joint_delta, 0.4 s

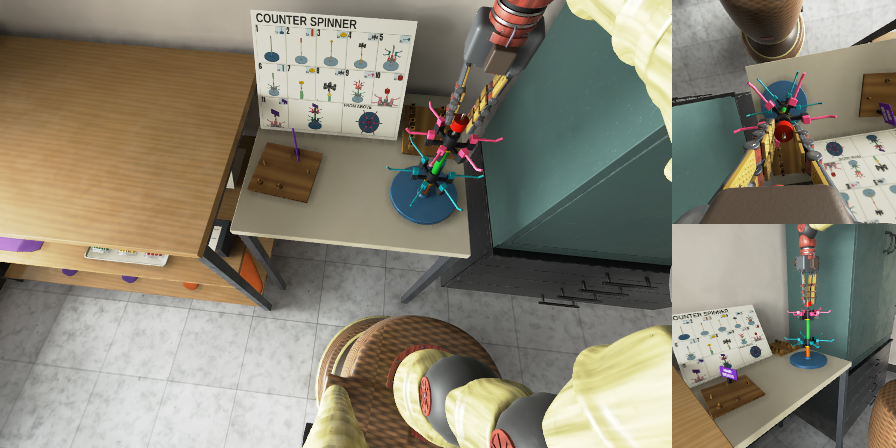R joints -9 -8 24 86 0 78 -171, 509 75 294, 0 0 -100, 0 100 0, 28. Torso joints 3. Base. Camera 34 207 731, 41 10 -91, 24 -97 0

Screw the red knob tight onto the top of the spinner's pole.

R506496506509510485487472 B500500500
